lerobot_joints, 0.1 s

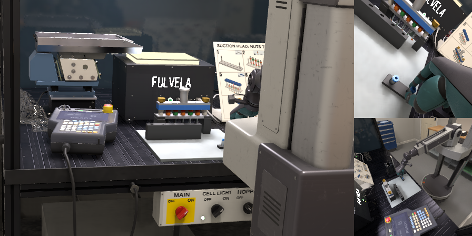R joints 7 75 55 7 -39 -12, 671 -51 34, -1 0 -100, 100 0 -1, 0, tips 16 39 121, 16 63 122, 6 33 79, -8 29 69, -17 30 60. Torso joints 673. Base. Camera -930 640 509, 93 -29 -23, -28 -96 6
{"j1.pos": 7.5, "j2.pos": 75.0, "j3.pos": 54.6, "j4.pos": 7.3, "j5.pos": -38.8, "j6.pos": -11.7, "grip.pos": 0, "thumb_x.pos": 15.6, "thumb_y.pos": 39.3, "thumb_z.pos": 121.4, "index_x.pos": 16.1, "index_y.pos": 62.9, "index_z.pos": 122.3, "middle_x.pos": 6.4, "middle_y.pos": 33.2, "middle_z.pos": 79.0, "ring_x.pos": -8.1, "ring_y.pos": 28.7, "ring_z.pos": 69.4, "little_x.pos": -16.5, "little_y.pos": 30.4, "little_z.pos": 59.7, "t1.pos": 672.7, "forward.pos": 0.0, "left.pos": 0.0, "turn_left.pos": 0.0}

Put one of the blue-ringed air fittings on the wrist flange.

{"j1.pos": 7.4, "j2.pos": 75.6, "j3.pos": 53.3, "j4.pos": 7.2, "j5.pos": -39.4, "j6.pos": -11.5, "grip.pos": 0, "thumb_x.pos": 17.2, "thumb_y.pos": 52.6, "thumb_z.pos": 116.3, "index_x.pos": 17.1, "index_y.pos": 51.8, "index_z.pos": 119.8, "middle_x.pos": 6.4, "middle_y.pos": 32.2, "middle_z.pos": 75.0, "ring_x.pos": -8.1, "ring_y.pos": 27.7, "ring_z.pos": 65.4, "little_x.pos": -16.5, "little_y.pos": 30.4, "little_z.pos": 57.7, "t1.pos": 672.8, "forward.pos": 0.1, "left.pos": 0.0, "turn_left.pos": 0.0}
